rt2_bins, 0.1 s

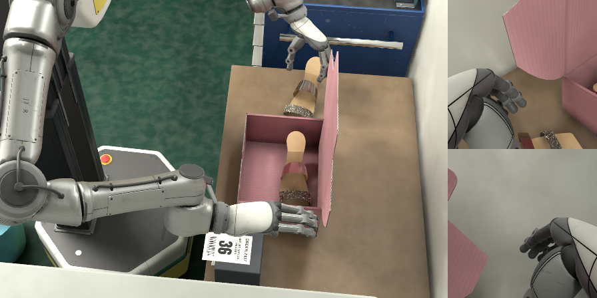R 599 -465 1072, 69 17 -70, 72 -11 68, 91, tips 10 -2 134, 25 105 135, 6 104 135, -11 105 131. L 604 110 929, -10 -36 -93, -96 26 0, 74, tips 11 -6 134, 25 -96 136, 6 -96 135, -11 -97 131. Base. Camera 554 -1181 2315, -8 58 -81, 99 13 0

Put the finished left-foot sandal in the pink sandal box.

0 128 128 128 128 128 128 31 128 128 128 128 128 128 128 128 128 128 128 128 129 129 127 128 128 128 72 128 128 128 128 128 128 128 128 128 128 128 128 128 128 128
